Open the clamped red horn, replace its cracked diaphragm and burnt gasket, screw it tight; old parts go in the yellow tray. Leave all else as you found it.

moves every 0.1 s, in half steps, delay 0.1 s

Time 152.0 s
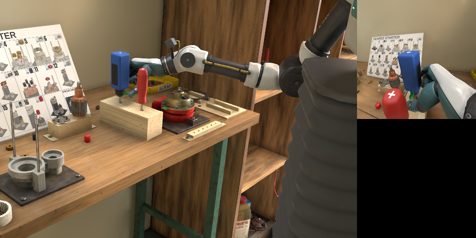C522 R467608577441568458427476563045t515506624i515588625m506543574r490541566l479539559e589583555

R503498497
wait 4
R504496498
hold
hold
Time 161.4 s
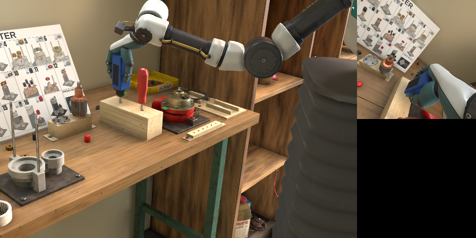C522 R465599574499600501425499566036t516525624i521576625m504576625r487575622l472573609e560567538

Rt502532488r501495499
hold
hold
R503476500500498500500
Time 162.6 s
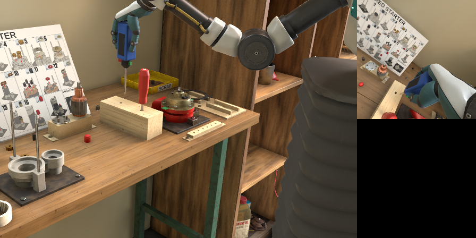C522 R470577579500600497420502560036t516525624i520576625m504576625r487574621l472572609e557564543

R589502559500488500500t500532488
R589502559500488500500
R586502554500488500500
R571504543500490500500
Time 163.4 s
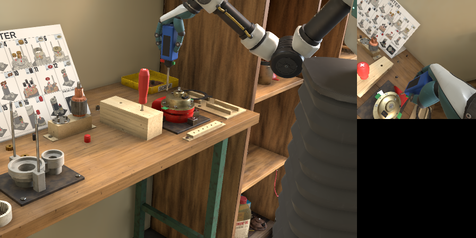C522 R501581600500600497413502549036t516525624i520576625m504576625r487574621l472572609e586575573

hold
hold
hold
R503500497
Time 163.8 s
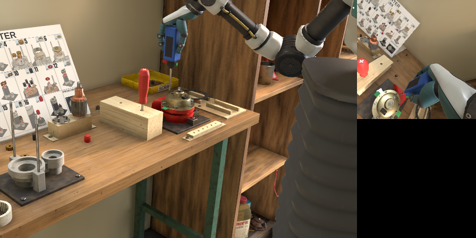C522 R502581600500600496412502548036t516525624i520576625m504576625r487574621l472572609e590575577

R505506497
R505508497
R503504497
R501502496
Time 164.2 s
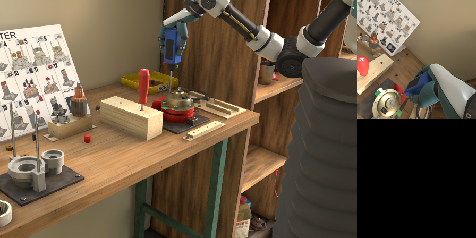C522 R502584600500600496412502548036t516525624i520576625m504576625r487574621l472572609e591575576

R501500496
R500496494
hold
R500494494
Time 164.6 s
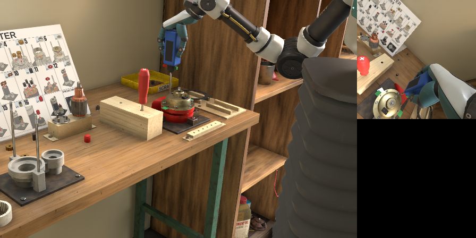C522 R502584600500600496412502548036t516525624i520576625m504576625r487574621l472572609e592576575

R500494494
R500492494
R500492494
R498492493t499532488i500481496
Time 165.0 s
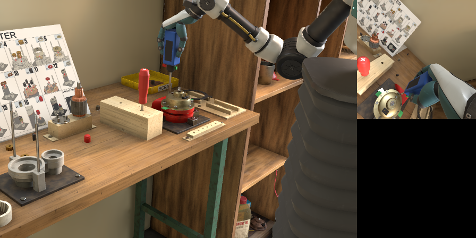C522 R502584599500600496412502548036t516525624i520576625m504576625r487574621l472572609e591576575

R498492493
R500492494
R501492496
R500492497
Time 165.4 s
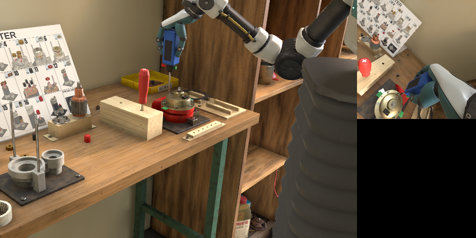C522 R501584599500600496412502548036t514525624i521576625m504576625r487575622l472572609e590576574

R498492496
hold
hold
R503494497
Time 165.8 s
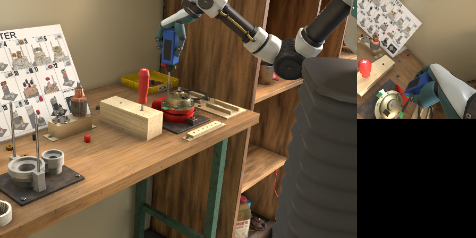C522 R501583598500600496412502548036t514525624i521575625m504576625r487575622l472572609e589576573

hold
Rt502532488
R503490497
R503486497
R499488492
R498492485
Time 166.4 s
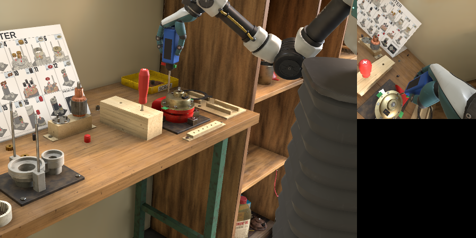C522 R501582598500600496412502548036t514525624i521575625m504576625r487574622l472572609e589576573

R499496486
R501500493
R501502498
R501502498
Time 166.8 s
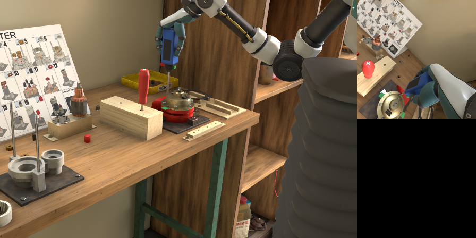C522 R500583596500600497412502548036t514525624i521575625m504576625r487574622l472572609e588577571

R501498498
hold
R503494500
R502494501
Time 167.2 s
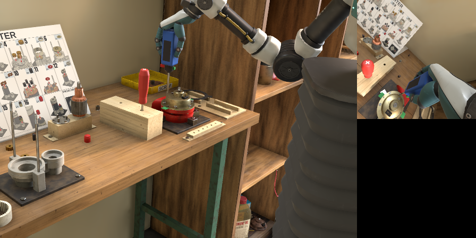C522 R500584597500600496412502548036t514525624i521575625m504576625r487574622l472572609e588577571

hold
R500492500
hold
R503494500t503533488m500489498
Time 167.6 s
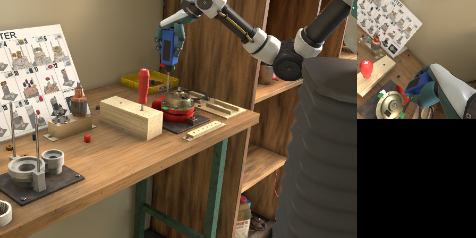C522 R500584597500600496412502548036t514525624i521575625m504576625r487574622l472572609e588576572

R503496500
hold
R501494498
hold
hold
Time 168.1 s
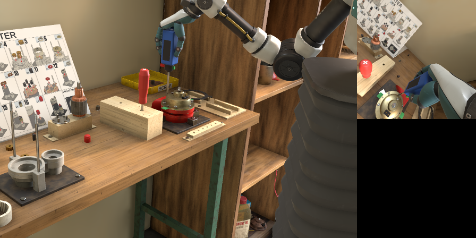C522 R500584598500600496412502548036t515525624i521576625m504576626r487574622l472572609e588576572

hold
R503490497
R503486497
R501484496
